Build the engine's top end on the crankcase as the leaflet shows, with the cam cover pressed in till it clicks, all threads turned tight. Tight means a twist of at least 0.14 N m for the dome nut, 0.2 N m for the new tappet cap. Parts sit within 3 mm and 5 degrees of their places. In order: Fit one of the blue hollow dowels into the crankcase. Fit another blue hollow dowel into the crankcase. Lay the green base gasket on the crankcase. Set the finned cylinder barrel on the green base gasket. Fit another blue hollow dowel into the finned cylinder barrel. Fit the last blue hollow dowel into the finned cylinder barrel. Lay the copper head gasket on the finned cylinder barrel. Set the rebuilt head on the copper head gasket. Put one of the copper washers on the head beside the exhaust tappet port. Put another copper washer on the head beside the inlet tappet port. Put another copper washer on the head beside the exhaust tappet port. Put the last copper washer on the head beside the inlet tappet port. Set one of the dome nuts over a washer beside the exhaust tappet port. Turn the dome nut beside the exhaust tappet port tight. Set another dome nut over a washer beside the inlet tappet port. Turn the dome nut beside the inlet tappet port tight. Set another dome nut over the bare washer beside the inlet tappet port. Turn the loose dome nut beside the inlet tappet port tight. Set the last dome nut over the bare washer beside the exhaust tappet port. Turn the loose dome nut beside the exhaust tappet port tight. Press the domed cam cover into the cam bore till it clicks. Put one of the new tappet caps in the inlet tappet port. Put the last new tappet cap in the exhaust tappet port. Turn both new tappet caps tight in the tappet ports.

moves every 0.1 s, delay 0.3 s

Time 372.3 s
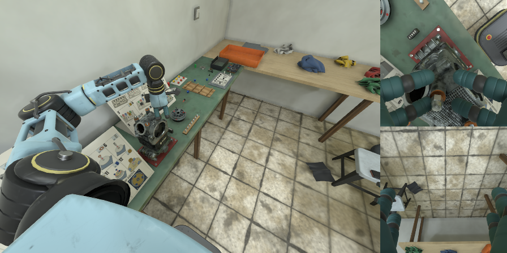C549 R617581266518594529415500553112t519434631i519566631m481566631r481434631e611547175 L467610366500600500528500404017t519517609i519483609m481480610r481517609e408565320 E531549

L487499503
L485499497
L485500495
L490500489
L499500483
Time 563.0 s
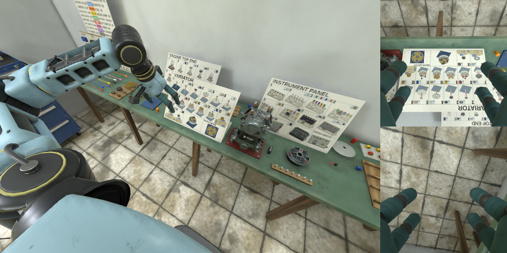C549 R656634225500600500531500595063t519460631i519540631m481540631r481460631e602576170 L472581356518594529415500553089t518553631i519448631m481448631r481553631e395549310 E531549

B498477513
B497472516
B497467519
B497462522
B497458524
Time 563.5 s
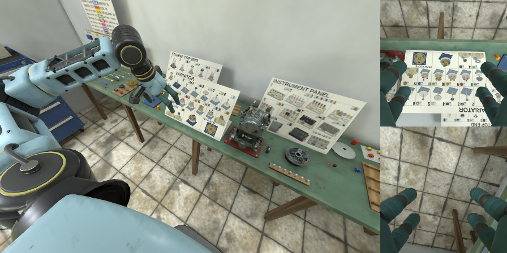C549 R656634225500600500531500595063t519460631i519540631m481540631r481460631e601576170 L472581356518594529415500553089t518553631i519448631m481448631r481553631e394549312 E531549

B496454526
B496451528
B496447531
B496443533
B496440535
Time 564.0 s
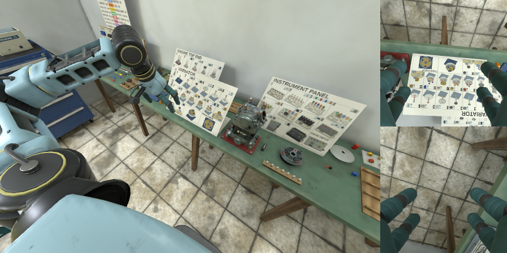C549 R656634225500600500531500595063t519460631i519540631m481540631r481460631e603576170 L472581356518594529415500553089t518553631i519448631m481448631r481553631e395549310 E531549

B495438536
B495436537
B495434538
B496432539
B495431539
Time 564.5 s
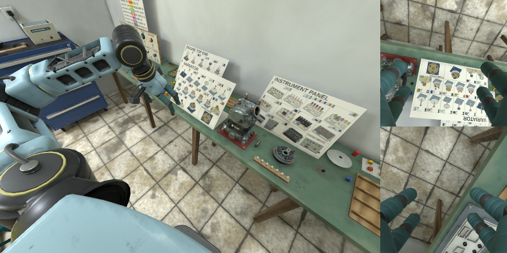C549 R656634225500600500531500595063t519460631i519540631m481540631r481460631e599576171 L472581356518594529415500553089t518553631i519448631m481448631r481553631e393549314 E531549

B495430540
B495430540
B496430540
B496431540
B495432540
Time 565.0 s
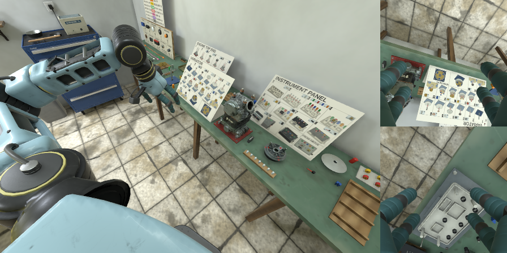C549 R656634226500600500531500595063t519460631i519540631m481540631r481460631e599576171 L472581356518594529415500553089t518553631i519448631m481448631r481553631e393549314 E531549

B495433539
B495434538
B496437536
B496439535
B496442533
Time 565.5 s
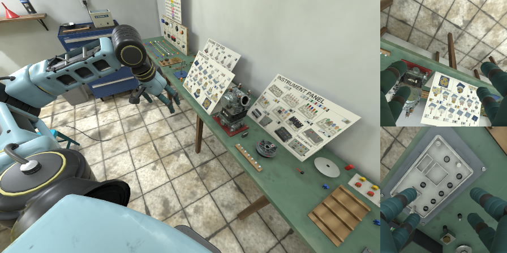C549 R656634226500600500531500595063t519460631i519540631m481540631r481460631e599576171 L472581356518594529415500553089t518553631i519448631m481448631r481553631e393549314 E531549

B496445532
B496449530
B496453527
B496457525
B497461523
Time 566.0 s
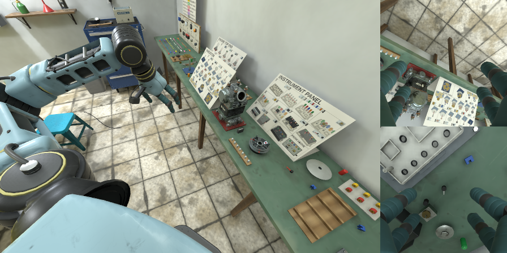C549 R656634226499600500531500595063t519460631i519540631m481540631r481460631e599576171 L472581356518594529415500553089t518553631i519448631m481448631r481553631e393549314 E531549

B497465520
B497470517
B497475514
B498480511
B499485509
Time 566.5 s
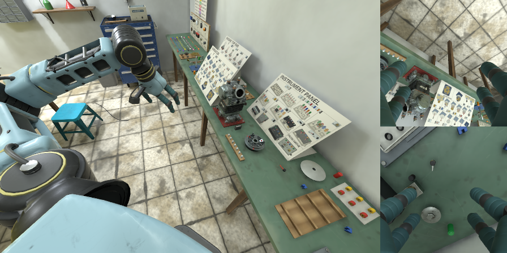C549 R656634226500600500531500595063t519460631i519540631m481540631r481460631e600576171 L472581356518594529415500553089t518553631i519448631m481448631r481553631e393549312 E531549

B499490506
hold
hold
hold
hold
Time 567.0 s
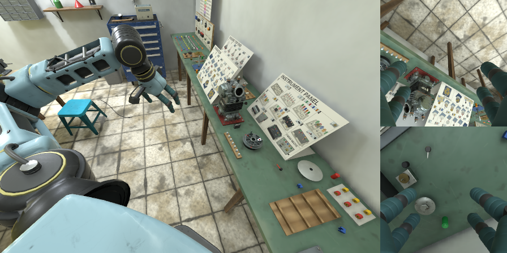C549 R655634226499600500531500595063t519460631i519540631m481540631r481460631e602576171 L472581356518594529415500553089t518553631i519448631m481448631r481553631e394549311 E531549

hold
hold
R503501494
R507503489
R513507481
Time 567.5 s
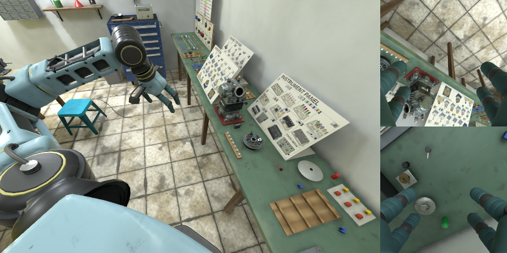C549 R656634225500600500531500595063t519460631i519540631m481540631r481460631e602576170 L472581356518594529415500553089t518553631i519448631m481448631r481553631e395549310 E531549

R519514475
R523523469
R526531467499501499500
R523535469
R519535475
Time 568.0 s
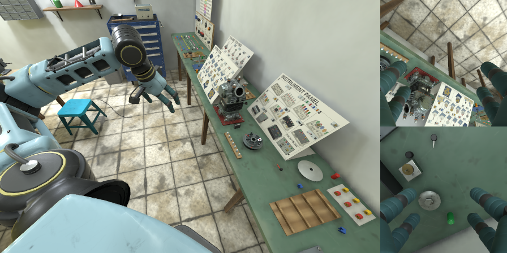C549 R662639217499600500531500595063t519460631i519540631m481540631r481460631e602577170 L472581356518594529415500553089t518553631i519448631m481448631r481553631e395549310 E531549

R512529483
R508521489500500499500
R503511494
R501504497
hold
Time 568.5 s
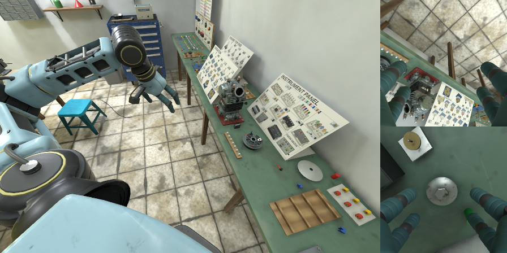C549 R670652207499600500532500595063t519460631i519540631m481540631r481460631e603580174 L472581356518594529415500553089t518553631i519448631m481448631r481553631e394549310 E531549

hold
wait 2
R499504500
R499510500500499500500
R499518500501498500500
R499523500
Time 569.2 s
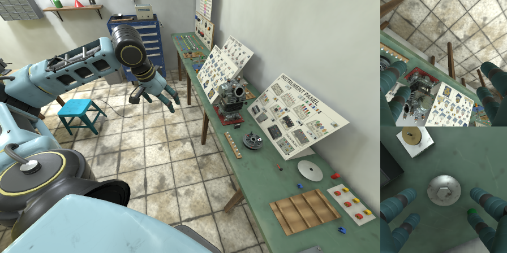C549 R671654206500600500532500595063t519460631i519540631m481540631r481460631e603581175 L472581356518594529415500553089t518553631i519448631m481448631r481553631e394549310 E531549

R499524500500498499500
R499521500
R499516500
R499510499
hold
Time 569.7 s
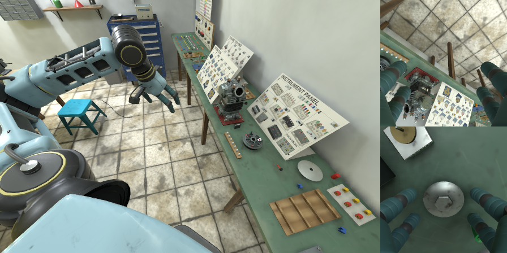C549 R671663207500600500529500596063t519460631i519540631m481540631r481460631e603585179 L472581356518594529415500553089t518553631i519448631m481448631r481553631e394549310 E531549

hold
hold
Rt500506500i500494500m500494500r500506500
Rt500502500i500497500m500497500r500503500
Rt500505500i500491500m500491500r500509500
Rt500505500i500495500m500495500r500505500
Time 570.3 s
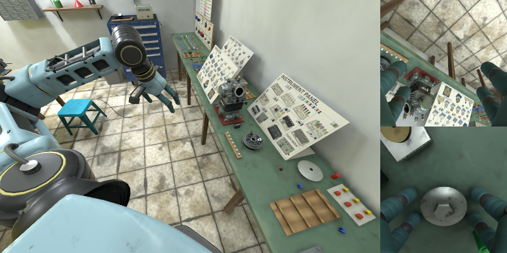C549 R671667207500600500529500596063t519460631i519540631m481540631r481460631e602587181 L472581356518594529415500553089t518553631i519448631m481448631r481553631e394549310 E531549

Ri500495500m500495500r500505500
Rt500505500i500496500m500496500r500504500
Rt500501500
Rt500504499i500492499m500492499r500508499
Rt500506499i500488498m500488498r500512498
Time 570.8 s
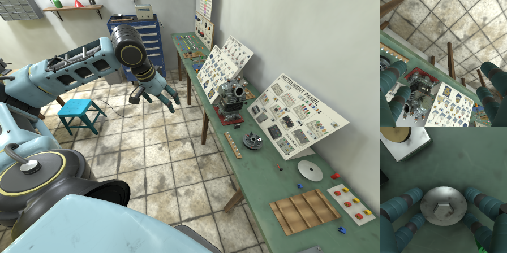C549 R671667207500600500529500596047t519468631i519532631m481532631r481468631e602587181 L472581356518594529415500553089t518553631i519448631m481448631r481553631e394549310 E531549

Ri500489498
hold
Rt500505499i500491498r500512498
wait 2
R499498500t500513497i500479494m500478494r500524493 L498501500499497500500t500488500i500512500m500511500r500488500
R499495500t500524492i500463484m500463484r500539483 L497502500497494499500
R498488501t500529488i500456477m500456477r500546476 L495503501494488499500i500511500m500511500r500489500
R497480502501498500500t499527490i500458479m500458479r500544478 L494505502492482498500t500490499i500515499m500515499r500485499
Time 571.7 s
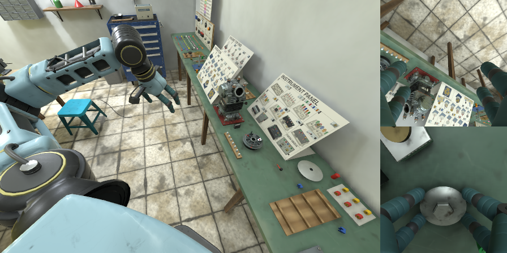C549 R670667207500600500529500596042t519471630i519529631m481529631r481470631e602587181 L472581356518594529415500552085t518551631i519449631m481449631r481551631e395549310 E531549

R494468506502495499500t499524492i500460481m500460481r500541481 L492507504489475498500t500498500i500502500m500503500r500497500
R490458509502491499500t498522492i500462482m500462482r500538482 L491509505488470498500
R483449516503486498500t498521494i500464484m500463484r500537484 L489509505487466499500i500496500r500504500
R477444523503482498500t498520494i500465485m500465485r500536485 L489510505486464500500
R471441529504479497500 L489510505487464502500t500501500
